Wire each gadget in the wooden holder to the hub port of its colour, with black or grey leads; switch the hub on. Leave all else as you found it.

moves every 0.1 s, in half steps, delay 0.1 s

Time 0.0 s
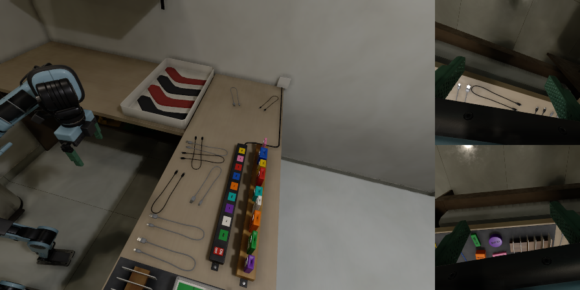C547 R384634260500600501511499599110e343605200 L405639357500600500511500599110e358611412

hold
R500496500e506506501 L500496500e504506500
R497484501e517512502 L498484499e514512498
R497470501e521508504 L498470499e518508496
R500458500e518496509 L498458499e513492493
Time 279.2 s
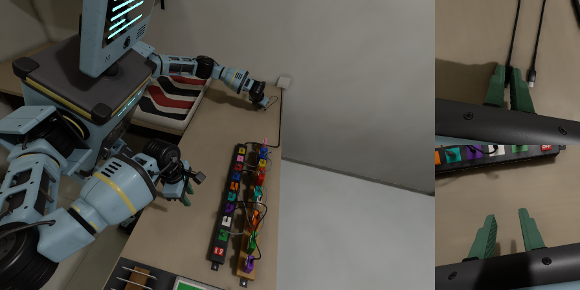C547 R491653324531595496486500401031e425603267 L585691506537582543576500435009e492632507

L440496454
L436498450
L434500449500500500500e482494527
L432500448e488494519
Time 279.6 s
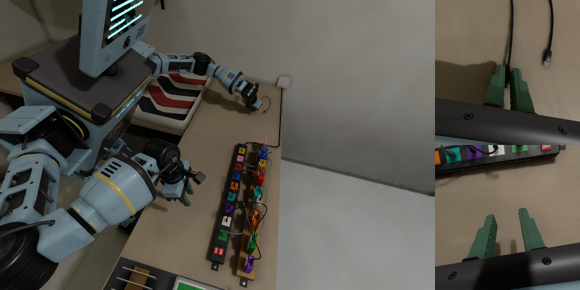C547 R491653324531595496486500401031e425603267 L571690496537582543576500435009e487631514

L432500448
L438502453
L447502458500502500500
L459504466
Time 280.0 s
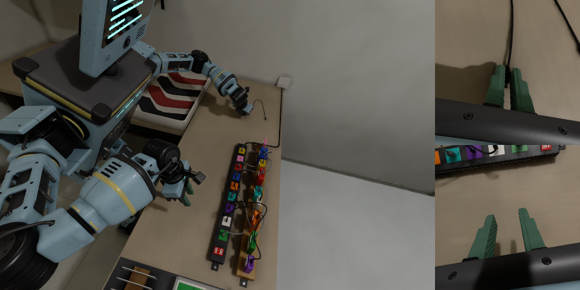C547 R491653324531595496486500401031e425603267 L557690485537582543576500435009e485631516

L468506475499500502512
L478506482
L486504488
L494498495
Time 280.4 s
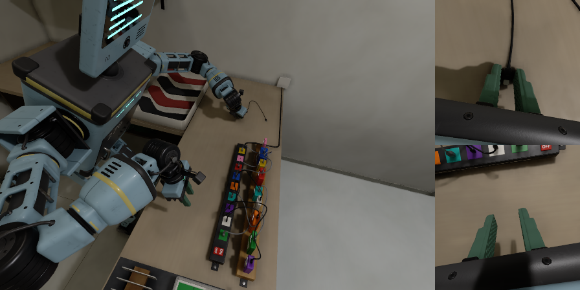C547 R491653324531595496486500401031e425603267 L551691480537583542576500434021e485632516

L498490499
L500478500496500503500
L499470497491500509500
L497474496479500519500
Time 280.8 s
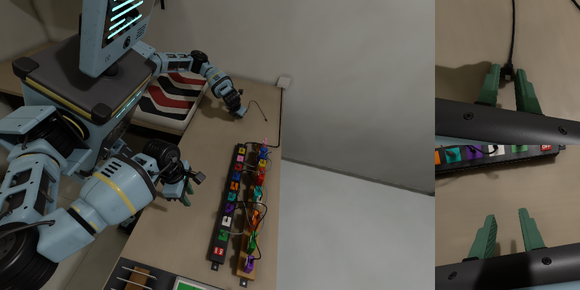C547 R491653324531595496486500401031e425603267 L550688479536584541576500435021e484630517

L494482495468500529500
L493484492462500535500
L492486489459500537500
L492486489456498538500
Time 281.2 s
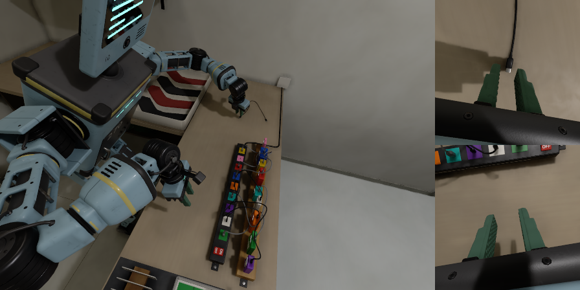C547 R491653324532595496486500401031e425603267 L549683478516597518575500434021e484628519

L491486491457498537500e507492495
L492484489457500537500
L492482489461500534500
L493486492471500526500
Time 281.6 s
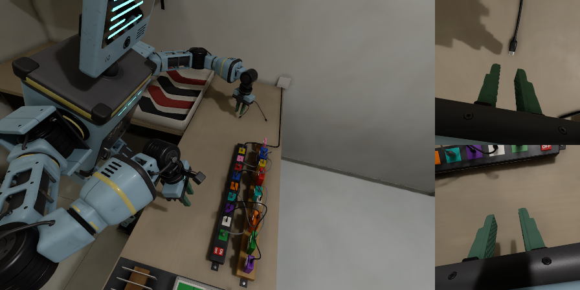C547 R491653324532595496486500401031e425603267 L548680476488598486576500434021e485628517

L496492496480500517500
L496496498491500509500
hold
hold
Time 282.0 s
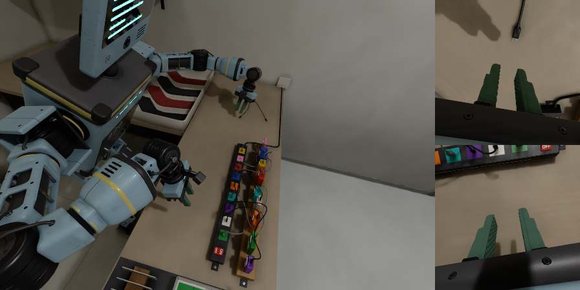C547 R491653324532595496486500401031e425603267 L547678475477594474575500434021e487628515

hold
L506510505
L512518513500498500500
L518530518500496500500
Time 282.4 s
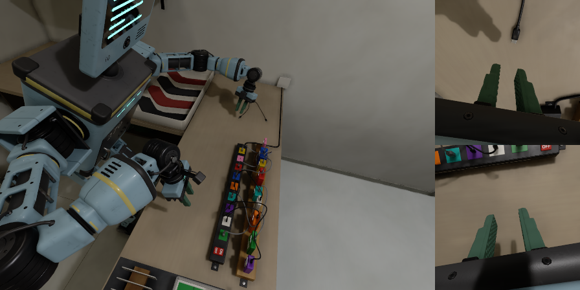C547 R491653324532595496486500401031e425603267 L548680476477594474576500435021e487629514

L524538523501496498500
L522542522501496498500
L516538517
L510530512500498500500
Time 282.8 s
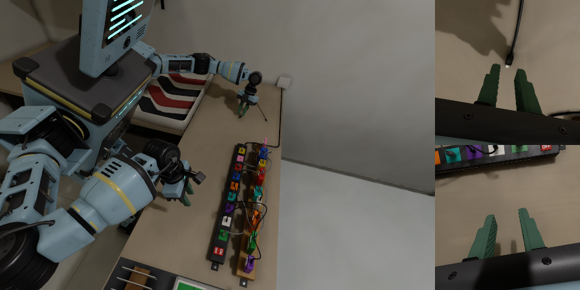C547 R491653324531595496486500401031e425603267 L552688481479594473577500437021e489632511

L504524504
L500518500
L500512500
L500508500
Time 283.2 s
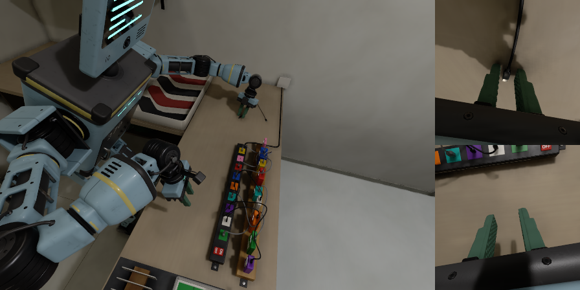C547 R491653324532595496486500401031e425603267 L553692481479594473578500437021e489633510

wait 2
L499506502
L501504503502498501479
L501502503
hold
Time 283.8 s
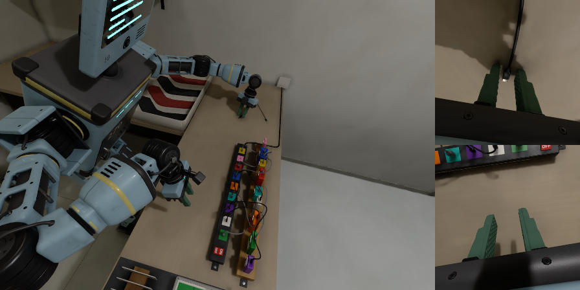C547 R491653324531595496486500401031e425603267 L553692481479594473578500438012e489633510

hold
hold
L500494500
L498484499
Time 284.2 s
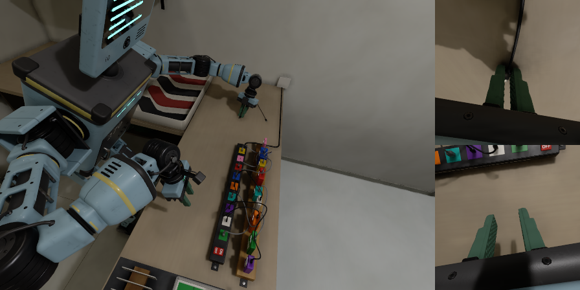C547 R491653324532595496486500401031e425603267 L553692481479594473578500438009e489633510

L496468496504506497500
L488456492505516494500
L476446481512530486500e486470529
L466442474519544480500e481466533
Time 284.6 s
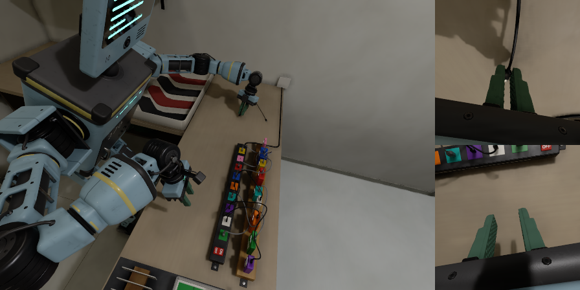C547 R491653324531595496486500401031e425602267 L551684480481596479573499431009e487629514

L462440470520552474500
L462440465516554472500
L459440457514554471500
L458442450513552471500
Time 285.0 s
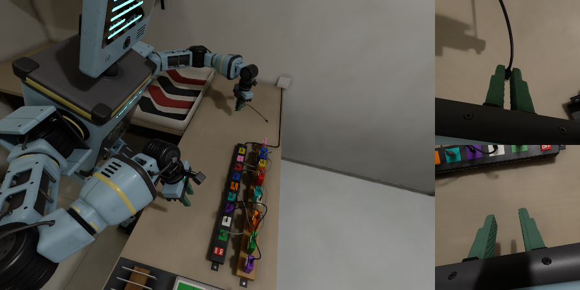C547 R491653324531595496486500401031e425603267 L543671473497600498541499409009e483623520

L455444442508550470500
L454446432503546472500
L452446427501546471500
L453446425498546472500e503478499
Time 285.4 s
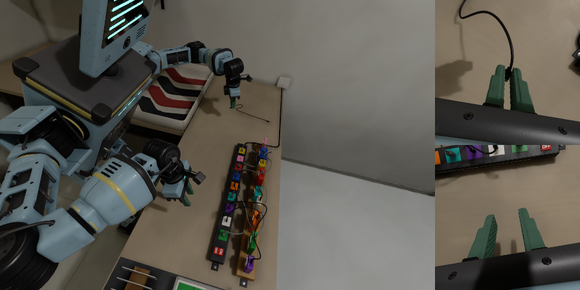C547 R491653324531595496486500401031e425603267 L532658459520598501505500400009e482620522

L451448424496546473500
L450446426494544472500
L457440434490544475500
L468434448488540479500
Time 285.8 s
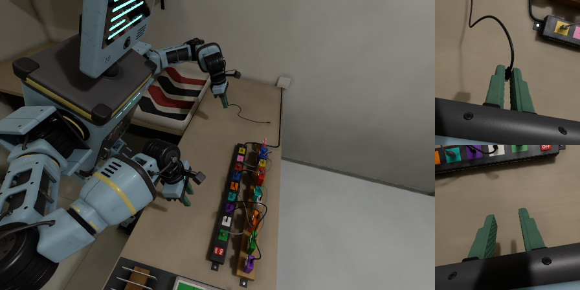C547 R491653324531595496486500401031e425603267 L522646442540591488471500404009e483616521

L480424468488536480500
L491416487487534482500
L497412496488532485500
L498410499488532485500
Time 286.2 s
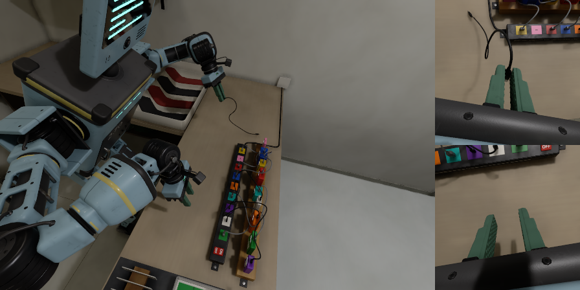C547 R491653324532595496486500401031e425603267 L518629437547583468445499416009e479612524

L498412499488530485500
L499412497488528485500e484480514
L498410499490522488500
L500412500495514493500
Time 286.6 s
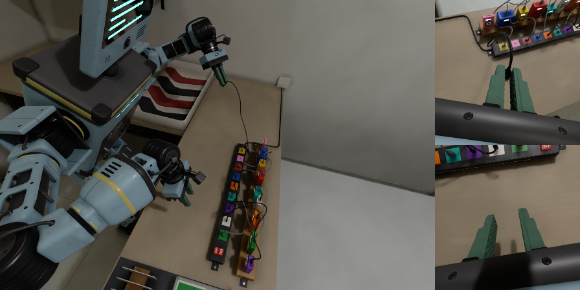C547 R491653324532595496486500401031e425602267 L517609436547573451428500430009e476608527

L501416498
L501420498
L500440500
L500462500
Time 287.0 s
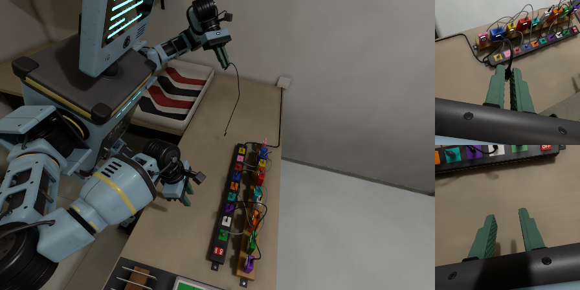C547 R491653324531595496486500401031e425602267 L517591436547572448425500433009e481602521

L500482500
hold
hold
hold
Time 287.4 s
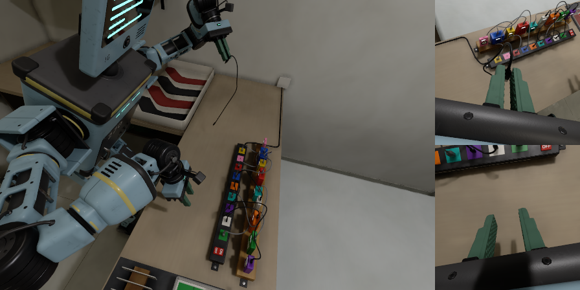C547 R491653324531595496486500401031e425602267 L517587436547572448426500433009e482601520

hold
hold
B499500500
B491500500
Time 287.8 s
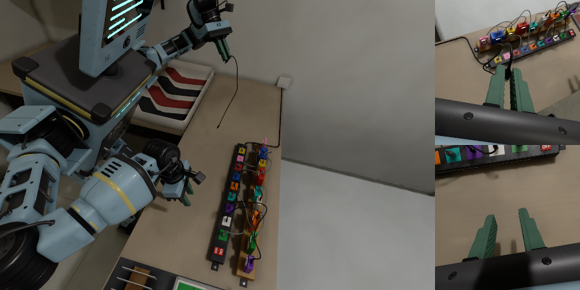C547 R491653324531595496486500401031e425602267 L517588436547572448426500433009e482601520

B478500499
B467500499
B465500499
B474500499
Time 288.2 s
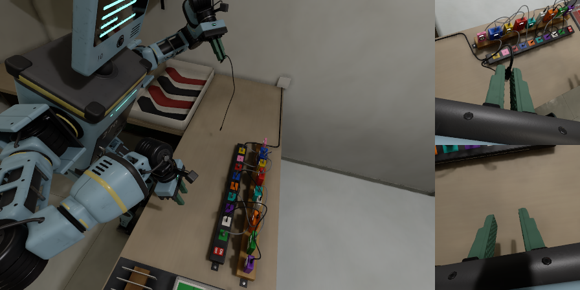C547 R481653326531595496486500401031e413602270 L507588439546572448425500433009e470601523

hold
hold
hold
hold
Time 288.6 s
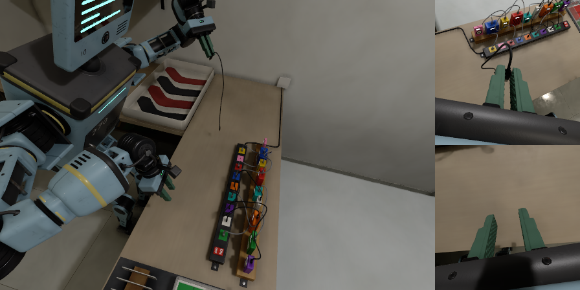C547 R477654327531595496485500401031e410602270 L503588439546572448425500433009e468601523

hold
hold
hold
hold
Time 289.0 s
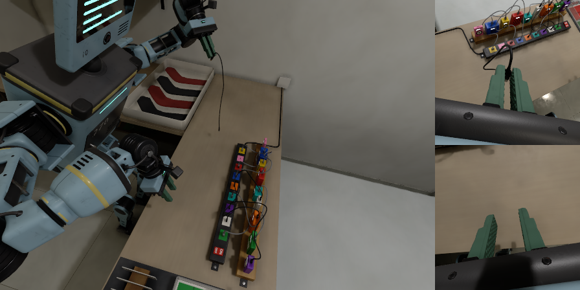C547 R477653327532595496485500401031e410602270 L503588439547572448425500434009e468601523

hold
R499502506499500497500 L498500495502494501500
R503506513500498496500 L500502487504488504500
R507510521500496491500 L502506474511480510500
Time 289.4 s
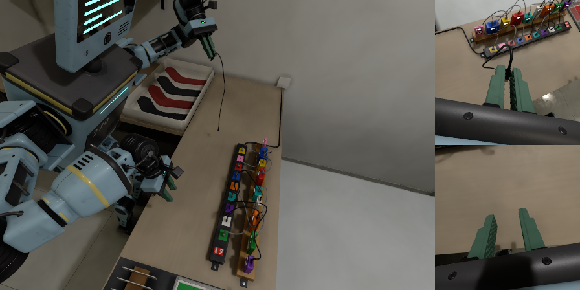C547 R477654328533594495486500401031e411603271 L503588439547573450427500431009e469599521

R510514530501496489500 L501508467513472513500
R508516533500496487500 L499510462513468513500e527456442
R509518536500496487500 L497508461512468515500e517446444
R508516538500496487500 L495508462512468517500e510442445
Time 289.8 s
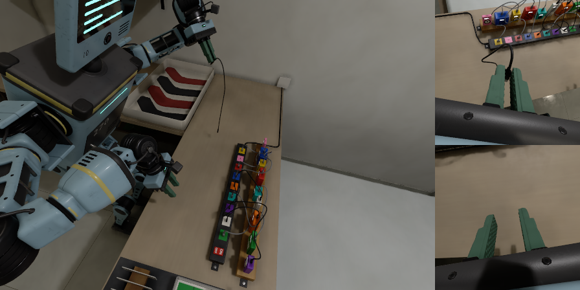C547 R479657335541591497489501401031e415604272 L503590431548581467443500418009e475590509

R509516536500496487500 L497508461511466519500e506442443
R509516536500496487500 L497508461509466518500e509454437
R512516535501496485500 L496508460507468517500e510464436
R509516536501496485500 L497510458506468519500e502460438
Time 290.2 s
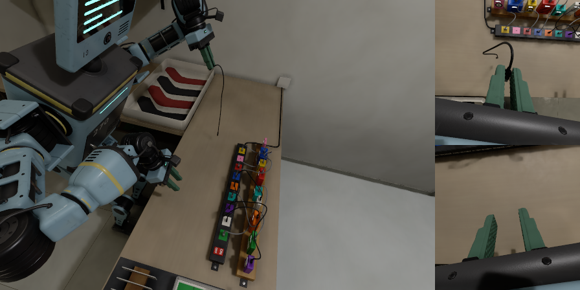C547 R481660343550587498492502400031e420607275 L502592422541590485466500406009e477580496

R509514536498496486500 L497508458505466521500e498460441
R508516538498496486500 L495508457504466520500e502472438
R511516537500496487500 L495508457502468519500
R510516534500496487500 L495508457501468521500
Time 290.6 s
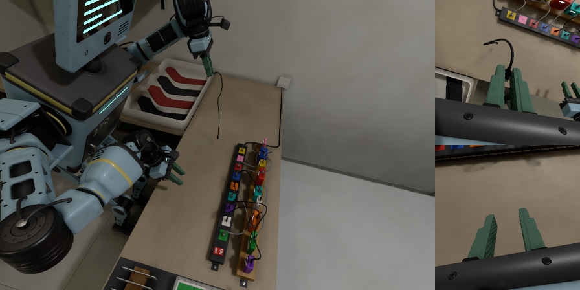C547 R483664351559580499495502400031e427610279 L501594413529596497491500400009e478573482

R509514536500496487500 L493508456501468521500
R508516538500494487500 L493508456499468520500e494480445
R509516536501494485500 L494508454496466521500e489480454
R507514535501496485500 L494506454495466520500e496492451
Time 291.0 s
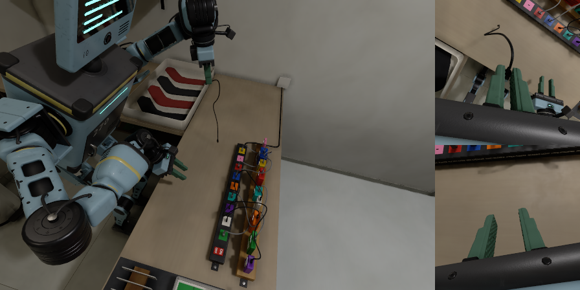C547 R485667359567574501499503400031e433615284 L500595403513599502516500401009e477570470

R509516536498496486500 L494508454495468520500
R509516540498496486500 L494508454493470519500
R512518544499496484500 L495508457492472516500
R513524554499494479500e536536545 L497512470495478511500
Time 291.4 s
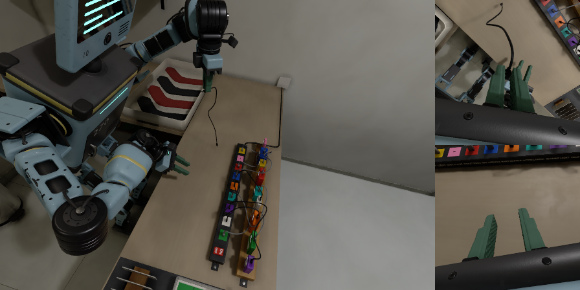C547 R487671367575566503502502400031e440621291 L499597393498600499539500408009e478572460

R515528564499492475500e539540556 L498516481496488507500
R513524563501492476500 L499522493498494504500
R512520555500494478500 L498526499
R510516543500494482500 L500524500
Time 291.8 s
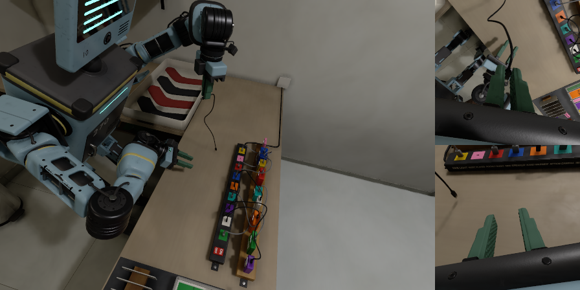C547 R490676380585552507508501400031e447629303 L499601390493600496547500412009e479574460

R506512532499496488500 L500524500
R503510521499498493500 L500520500
R503506513501498494500 L500512500
R501502507 L500504500
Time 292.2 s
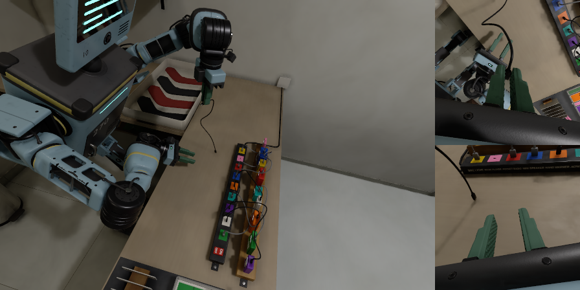C547 R491679387589544509510500401031e449633308 L499606390493600496547500412009e481576461

hold
R500500500
hold
L499500502
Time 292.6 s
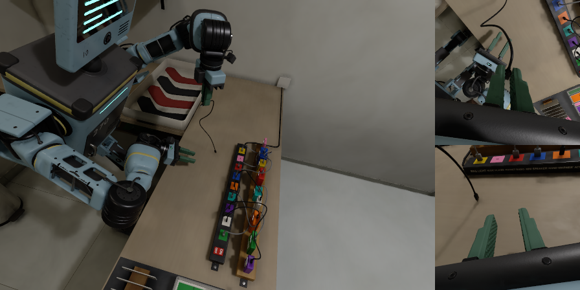C547 R491679387590543510511500401031e449634308 L499606390493600496547500412009e481576461

L500500509
L502500519e499496520
L503500535e500494531
L503498548
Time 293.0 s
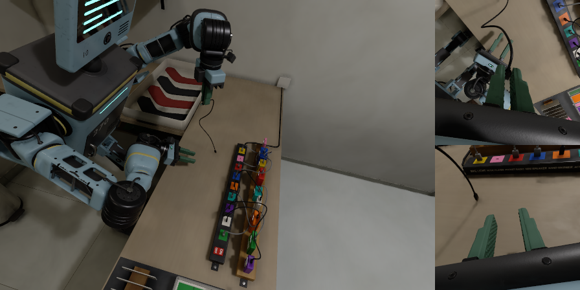C547 R491679387590543510511500401031e449634308 L499606392493600496547500412009e481576465

L502500555
L503500557
L502494546
L502488532
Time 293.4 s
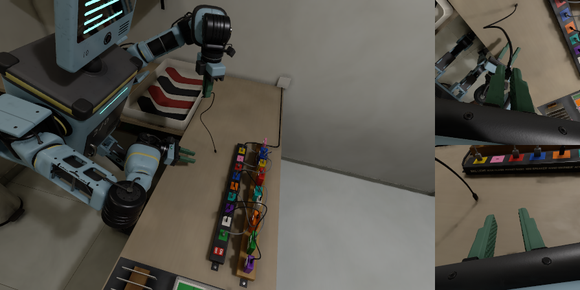C547 R491679387590543510511500401031e449634308 L499606404493600496547500412009e481577476

L501482516
L500478504
L500474500e490480493
L500476500500502500500e491480491
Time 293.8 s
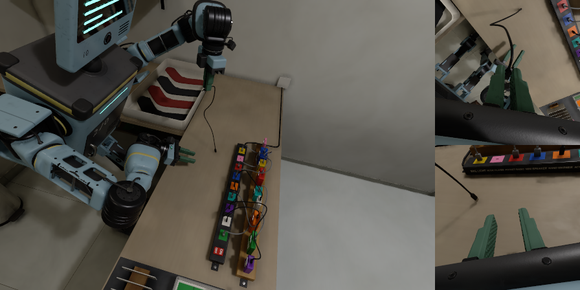C547 R491679387590543510511500401031e449634308 L499602407493600496547500412009e480575477

R498500499 L501480498502510496500e495488488
R497502496 L504488496504520493500
R496500494 L509494491504530487500
R496500494 L511500487505540482500
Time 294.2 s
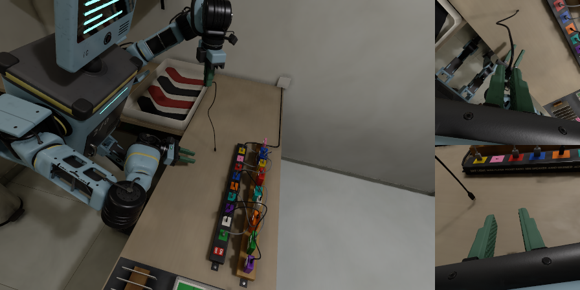C547 R491679387590544510511500401031e449634307 L500598407497600498537500407009e479573474

R497500492 L509502487505546480500
R497500492 L510502485504546479500
R496500491 L513504484502546479500e497498505
R495500493 L513504484499544479500e498498508
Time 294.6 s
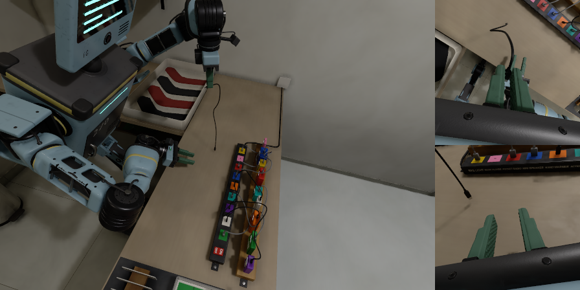C547 R490679385590543510511500401031e448633306 L502598404512599500504500400009e479573472

R496500494 L510502485496544480500e502504514
R496500494 L511502483495546479500e504510518
R496500494 L509502482494544481500e504512518
R496500494 L506502483494538486500e504512518
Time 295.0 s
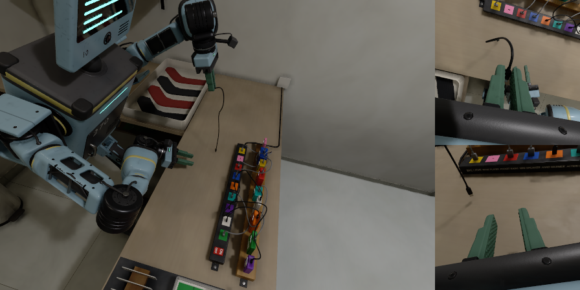C547 R489679383590543510511500401031e447633304 L505599400527596491470500405009e480574476

R498500495 L505502489495528488500
R499500497 L504502493496516494500
R499500497 L502510496497508496500
L501516498
